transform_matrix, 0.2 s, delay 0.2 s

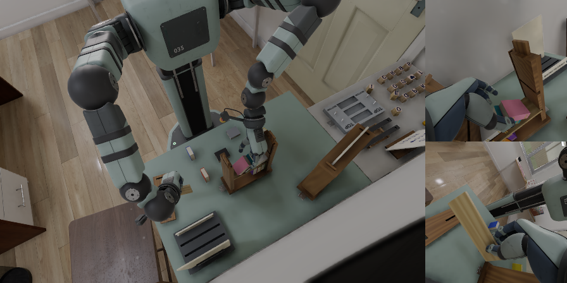R 481 -237 161, 10 19 -98, -98 21 -6, 1, tips 13 34 105, 20 47 106, 5 47 106, -8 31 49. L 496 1 168, 2 -37 -93, -100 -1 -1, 36, tips 13 -6 105, 13 -73 105, 5 -36 62, -9 -34 55. Base. Camera 748 -182 891, -44 14 -89, 46 88 -9
right matrix: -0.196 -0.976 0.099 0.481 -0.959 0.212 0.186 -0.237 -0.202 -0.058 -0.978 0.161; gripper: 0.001; thumb: 0.013 0.034 0.105; index: 0.020 0.047 0.106; middle: 0.005 0.047 0.106; ring: -0.008 0.031 0.049
left matrix: 0.009 -1.000 0.016 0.496 -0.930 -0.014 -0.366 0.001 0.367 -0.011 -0.930 0.168; gripper: 0.036; thumb: 0.013 -0.006 0.105; index: 0.013 -0.073 0.105; middle: 0.005 -0.036 0.062; ring: -0.009 -0.034 0.055
base: 0.000 0.000 0.000

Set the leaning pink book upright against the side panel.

right matrix: -0.196 -0.976 0.099 0.481 -0.960 0.212 0.184 -0.237 -0.201 -0.058 -0.978 0.161; gripper: 0.000; thumb: 0.015 0.052 0.097; index: 0.018 0.038 0.102; middle: 0.005 0.038 0.101; ring: -0.008 0.032 0.050
left matrix: 0.009 -1.000 0.018 0.497 -0.931 -0.014 -0.366 0.001 0.366 -0.013 -0.931 0.166; gripper: 0.037; thumb: 0.013 -0.005 0.105; index: 0.013 -0.074 0.105
